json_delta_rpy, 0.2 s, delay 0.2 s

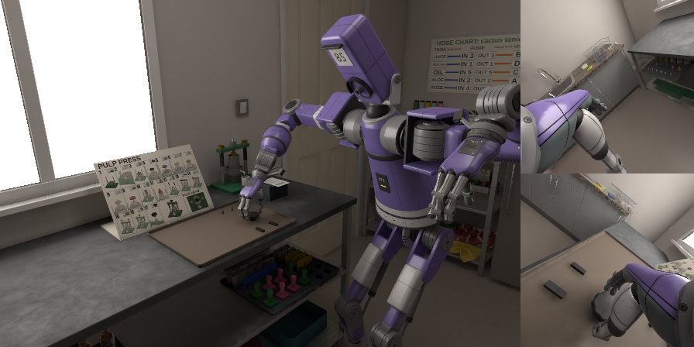R 374 -347 32, 0 0 -100, 95 32 0, 64, tips 15 7 125, 24 86 125, 6 86 125, -10 40 66. L 329 452 322, 0 0 -100, -100 -9 0, 96, tips 15 12 123, 21 -106 124, 4 -106 125, -13 -107 122. Base. Camera 980 881 611, -44 -85 -29, -88 47 -3

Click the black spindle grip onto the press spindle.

{"right": {"grip": 0.54, "thumb": {"thumb_x": 0.0, "thumb_y": 1.3, "thumb_z": 0.0}, "index": {"index_x": 0.0, "index_y": -2.1, "index_z": 0.0}, "middle": {"middle_x": 0.0, "middle_y": -2.1, "middle_z": 0.0}}}
